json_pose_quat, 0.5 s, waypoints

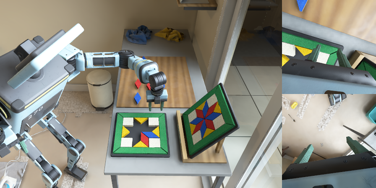R 332 -317 251, 0 0 -100, 20 98 0, 110. L 588 360 58, 0 0 -100, 82 57 0, 54. Base. Camera 977 -474 988, -38 64 -67, 86 51 0
{"right": {"position": [0.332, -0.317, 0.251], "rotation": [0.000, -0.100, -0.995, -0.002], "gripper": 0.110}, "left": {"position": [0.588, 0.360, 0.058], "rotation": [0.000, 0.465, 0.885, 0.001], "gripper": 0.054}, "base": [0.000, 0.000, 0.000]}

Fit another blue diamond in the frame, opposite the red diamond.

{"left": {"position": [0.525, 0.548, 0.058], "rotation": [0.001, 0.362, 0.932, 0.001]}}
